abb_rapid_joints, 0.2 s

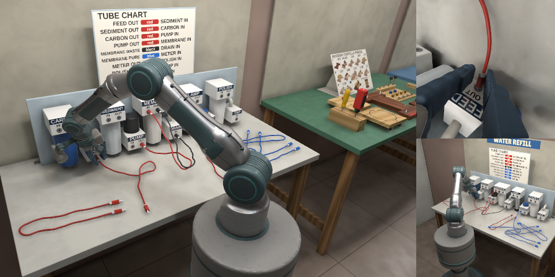R joints -46 47 83 -31 49 46, 559 406 48, 33 -21 -92, -29 91 -31, 22. Torso joints 96. Base. Camera -626 431 796, 80 -35 -49, -37 -93 6
MoveAbsJ [-45.8,47.2,82.8,-30.7,49.2,46.0], vmax, fine, tool0;
g_MoveTo 21.7;
Set_torso [95.9];
Set_base [0.0,0.0,0.0];

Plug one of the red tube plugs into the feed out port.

MoveAbsJ [-45.8,47.2,82.9,-30.8,49.0,46.2], vmax, fine, tool0;
Set_base [-0.1,0.0,0.0];
